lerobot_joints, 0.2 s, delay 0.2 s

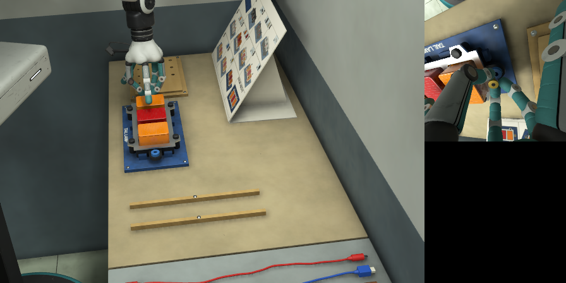R joints -60 41 105 -14 41 32, 336 405 62, 7 -19 -98, 78 63 -6, 11, tips 0 -14 146, 108 -35 134, 8 11 146, -8 11 147, -110 -36 131. Torso joints 770. Base. Camera 882 -985 901, -21 80 -57, 97 23 -3
{"j1.pos": -60.2, "j2.pos": 41.3, "j3.pos": 105.3, "j4.pos": -13.7, "j5.pos": 41.4, "j6.pos": 31.8, "grip.pos": 7, "thumb_x.pos": 0.0, "thumb_y.pos": -13.7, "thumb_z.pos": 146.2, "index_x.pos": 107.7, "index_y.pos": -34.9, "index_z.pos": 133.9, "middle_x.pos": 8.0, "middle_y.pos": 10.9, "middle_z.pos": 146.2, "ring_x.pos": -7.9, "ring_y.pos": 11.1, "ring_z.pos": 146.7, "little_x.pos": -109.9, "little_y.pos": -35.6, "little_z.pos": 131.5, "t1.pos": 769.6, "forward.pos": 0.0, "left.pos": 0.0, "turn_left.pos": 0.0}

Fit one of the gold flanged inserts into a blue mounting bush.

{"j1.pos": -60.1, "j2.pos": 42.4, "j3.pos": 105.3, "j4.pos": -13.6, "j5.pos": 39.9, "j6.pos": 31.8, "grip.pos": 7, "thumb_x.pos": 0.0, "thumb_y.pos": -13.8, "thumb_z.pos": 146.2, "index_x.pos": 110.8, "index_y.pos": -36.0, "index_z.pos": 130.8, "middle_x.pos": 7.9, "middle_y.pos": 11.1, "middle_z.pos": 146.1, "ring_x.pos": -7.8, "ring_y.pos": 11.1, "ring_z.pos": 146.6, "little_x.pos": -109.2, "little_y.pos": -35.8, "little_z.pos": 132.2, "t1.pos": 769.6, "forward.pos": -0.1, "left.pos": 0.0, "turn_left.pos": 0.0}
